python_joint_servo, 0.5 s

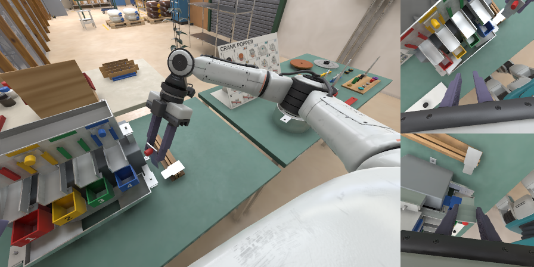R joints 76 34 -72 90 106 -82 122, 453 -44 988, -19 50 -84, -93 -37 0, 46. L joints 132 66 -107 130 113 -88 38, 342 234 1094, 12 -11 -99, -41 -91 5, 30. Torso joints 391. Base. Head -27 46. Camera 141 -37 1361, 61 -32 -72, -46 -89 0
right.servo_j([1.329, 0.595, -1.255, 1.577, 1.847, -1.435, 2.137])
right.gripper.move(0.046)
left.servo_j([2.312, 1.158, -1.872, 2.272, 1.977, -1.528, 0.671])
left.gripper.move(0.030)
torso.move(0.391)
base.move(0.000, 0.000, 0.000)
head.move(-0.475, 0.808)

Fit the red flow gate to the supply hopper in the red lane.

right.servo_j([1.334, 0.443, -1.221, 1.642, 1.911, -1.402, 2.216])
right.gripper.move(0.041)
left.servo_j([2.191, 0.924, -1.786, 2.272, 1.915, -1.216, 0.403])
